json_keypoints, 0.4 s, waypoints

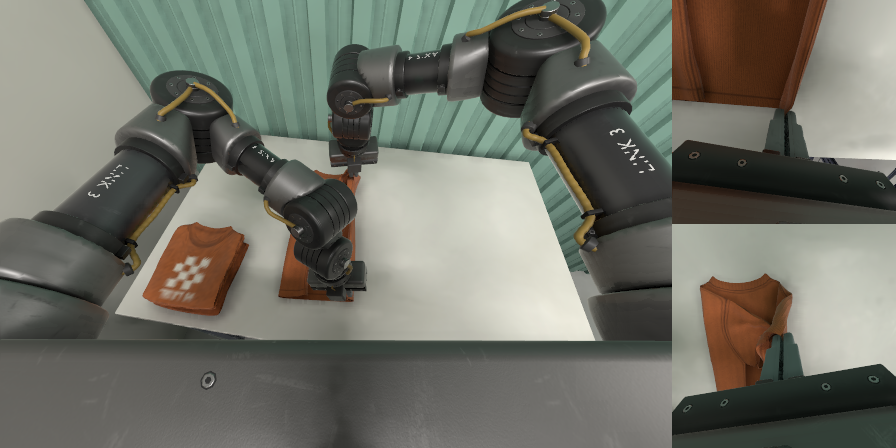R 594 -47 132, 27 -8 -96, 3 -100 9, 2. L 288 -24 58, -2 -22 -98, -8 -97 22, 3. Base. Head 0 58. Camera 119 0 621, 53 0 -85, 0 -100 0
{"right": {"points": [561.7, -37.6, 247.1, 594.1, -36.0, 131.0, 594.7, -58.0, 133.0]}, "left": {"points": [291.4, 1.8, 175.2, 287.4, -35.2, 60.6, 289.3, -13.2, 55.7]}, "base": [0.0, 0.0, 0.000], "head": [0.003, 1.011]}

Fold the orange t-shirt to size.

{"right": {"points": [553.0, 17.0, 221.5, 595.8, 12.2, 108.9, 600.3, -11.3, 114.2]}, "left": {"points": [294.7, 44.4, 160.4, 289.0, -13.6, 54.8, 290.9, 9.0, 45.1]}}
